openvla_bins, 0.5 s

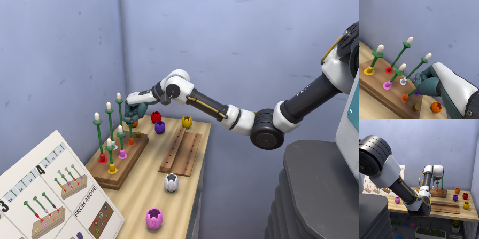R -168 10 944, -33 81 48, -94 -34 -8, 0, tips 35 65 102, 20 42 63, 5 40 64, -10 38 59, -22 37 55. Base. Camera 597, 3 -88 -48

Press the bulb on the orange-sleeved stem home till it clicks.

129 132 130 128 128 128 0 128 128 128 128 128 128 128 128 127 128 128 128 128 128 128 128 128 128
